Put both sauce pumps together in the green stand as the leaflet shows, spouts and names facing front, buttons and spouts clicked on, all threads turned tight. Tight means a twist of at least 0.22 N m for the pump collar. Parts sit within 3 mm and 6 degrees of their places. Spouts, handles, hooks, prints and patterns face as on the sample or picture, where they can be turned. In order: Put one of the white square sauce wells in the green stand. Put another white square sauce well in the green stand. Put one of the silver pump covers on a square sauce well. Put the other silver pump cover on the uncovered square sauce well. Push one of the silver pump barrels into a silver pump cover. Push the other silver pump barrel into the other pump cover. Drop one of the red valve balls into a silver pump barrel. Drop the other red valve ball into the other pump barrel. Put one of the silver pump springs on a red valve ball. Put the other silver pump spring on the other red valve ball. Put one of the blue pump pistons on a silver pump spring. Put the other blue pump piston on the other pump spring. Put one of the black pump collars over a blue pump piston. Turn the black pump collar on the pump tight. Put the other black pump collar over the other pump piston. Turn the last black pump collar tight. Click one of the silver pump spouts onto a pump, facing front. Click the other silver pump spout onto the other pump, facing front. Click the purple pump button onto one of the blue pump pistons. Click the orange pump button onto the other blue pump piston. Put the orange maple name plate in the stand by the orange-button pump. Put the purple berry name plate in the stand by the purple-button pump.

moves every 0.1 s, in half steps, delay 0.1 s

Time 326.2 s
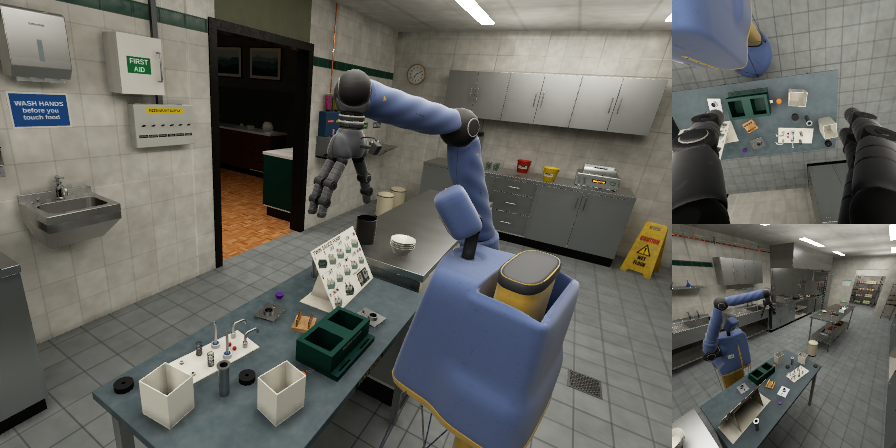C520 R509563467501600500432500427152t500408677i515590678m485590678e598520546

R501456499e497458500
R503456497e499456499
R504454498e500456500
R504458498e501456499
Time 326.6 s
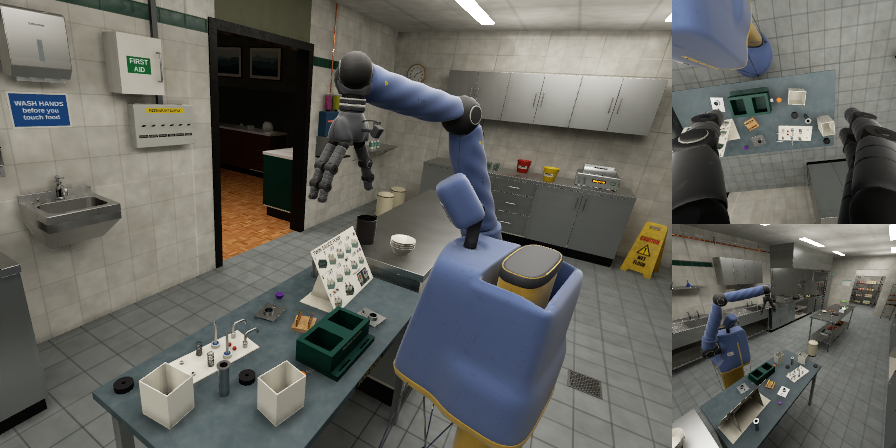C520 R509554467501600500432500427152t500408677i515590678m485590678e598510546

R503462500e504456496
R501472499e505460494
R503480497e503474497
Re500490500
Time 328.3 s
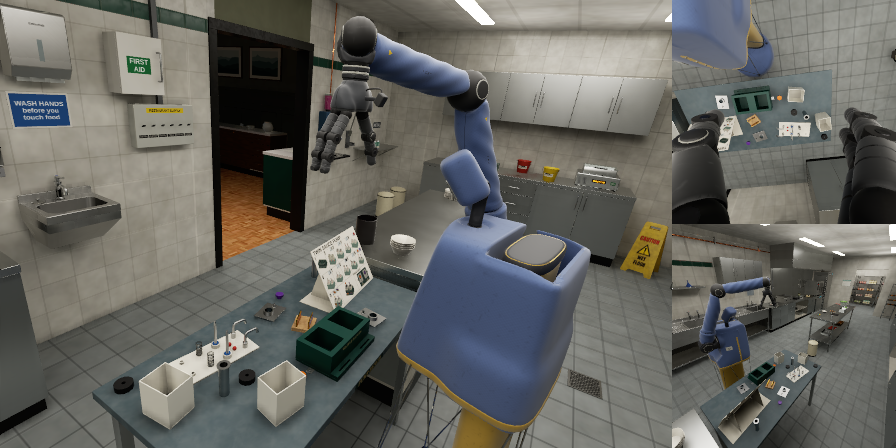C520 R509536467500600500432500427152t500408677i515590678m485590678e599490546

R501450499e493460505
R503456497e499458499
R503454497e500456500
R504456498e500456500
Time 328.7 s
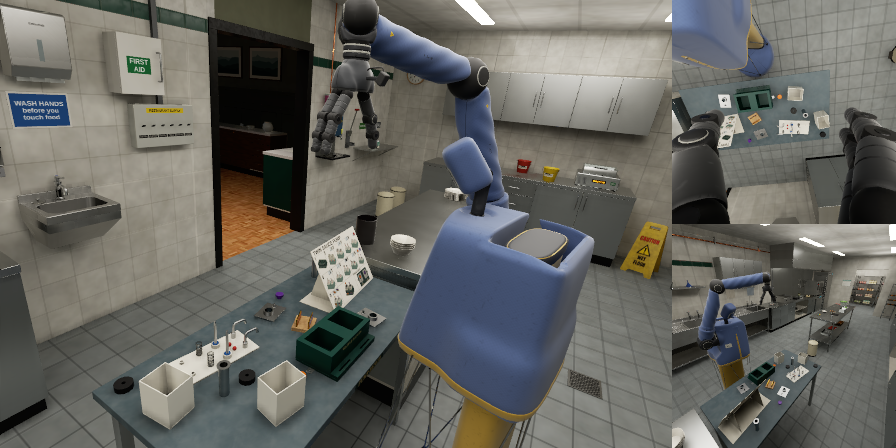C520 R509527467501600500432500427152t500408677i515590678m485590678e598483546

R504456498e500456500
R504454498e499456501
R504452498e497458503
R503456500e499458501
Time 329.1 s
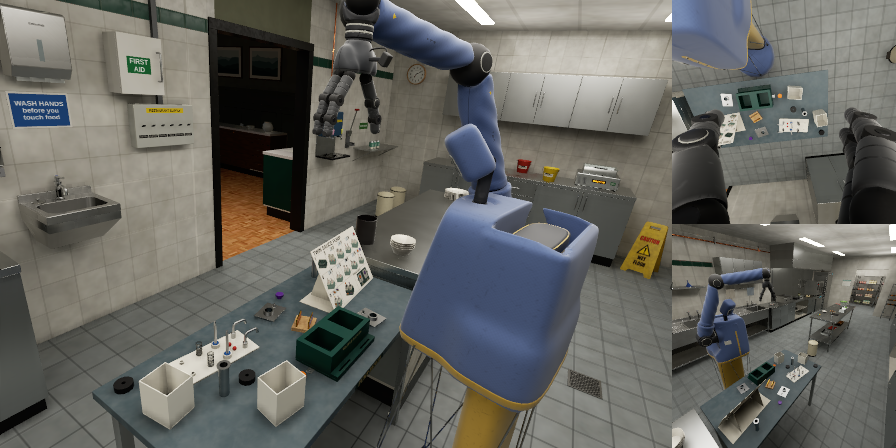C520 R509518467501600500432500427152t500408677i515590678m485590678e598474546

R501458499e500458500
R503456497e499458501
R504454498e499458501
R504456498e500456500
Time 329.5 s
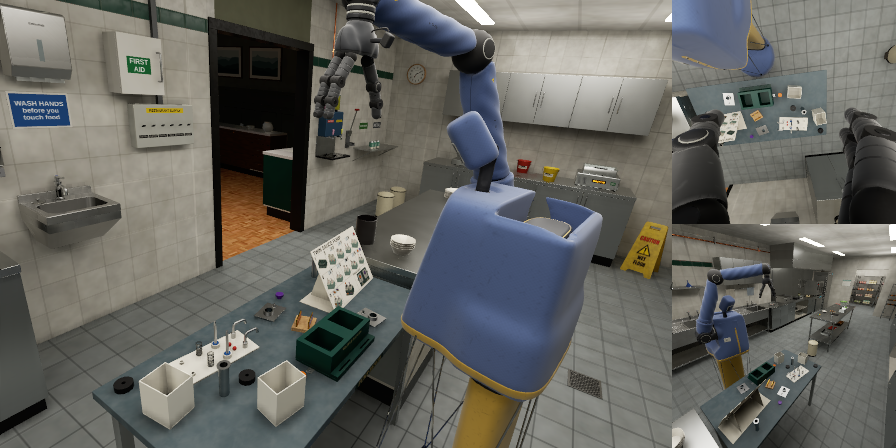C520 R509509467501600500432500427152t500408677i515590678m485590678e598465546

R503456500e500456500
R503454497e499458501
R503456497e499458501
R504458498e500458500
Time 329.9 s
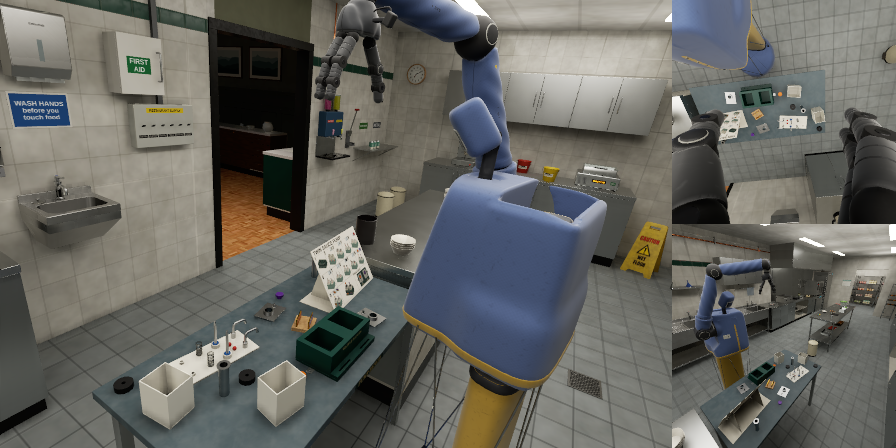C520 R509500467501600500432500427152t500408677i515590678m485590678e598456546

R503456500e500458500
R503456500e499458501
R504454498e497458500
R503456497e497458500
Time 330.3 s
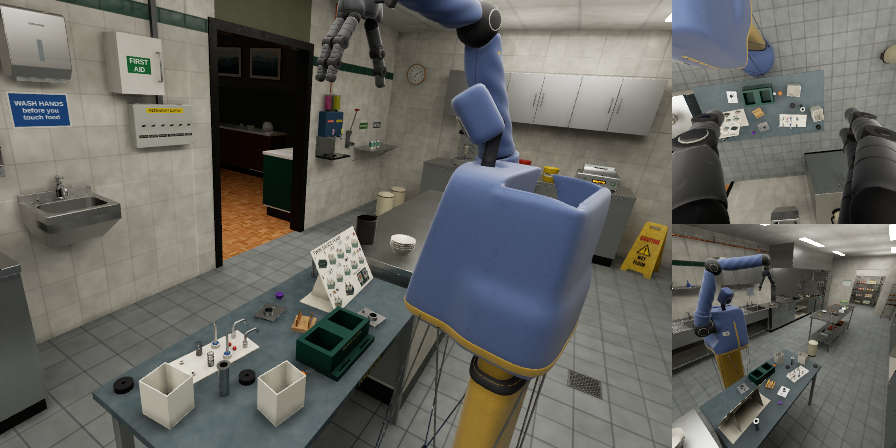C520 R509491467501600500432500427152t500408677i515590678m485590678e598447546

R503458497e500458500
R504458498e500458500
R504454498e499458501
R504456498e500458500
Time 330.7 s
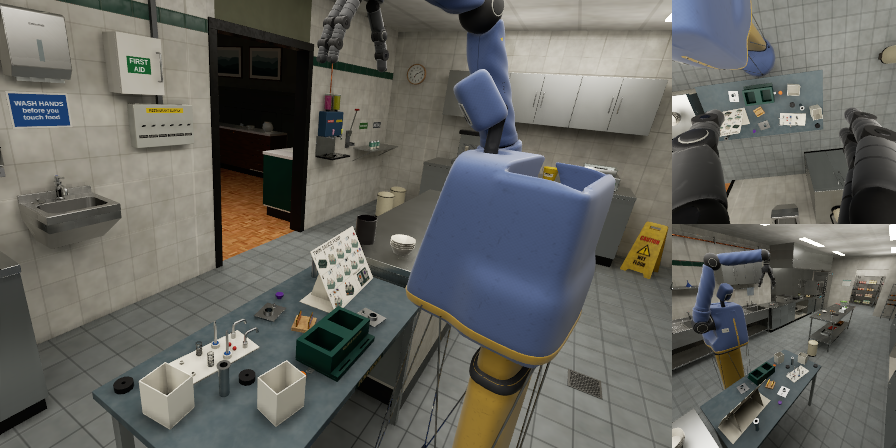C520 R509482467501600500432500427152t500408677i515590678m485590678e598438546

R503464500e503458497
R503472500e505460494
R503482497e503474494
R503490497
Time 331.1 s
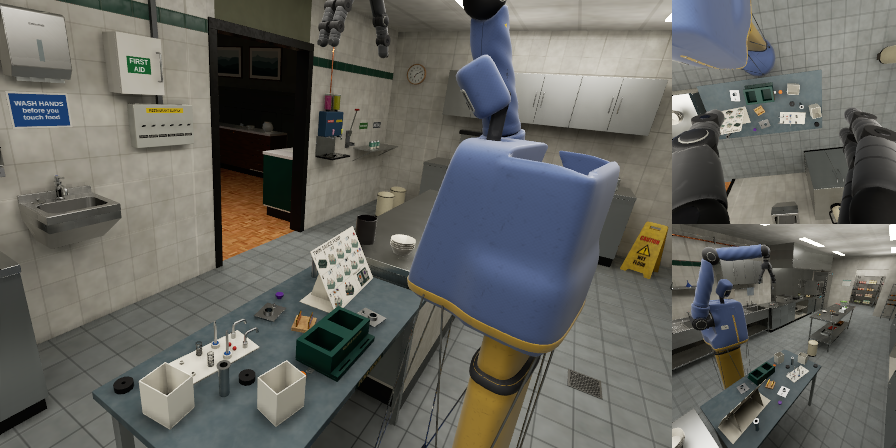C520 R509475467500600500432500427152t500408677i515590678m485590678e599429545

hold
R503496500
hold
hold
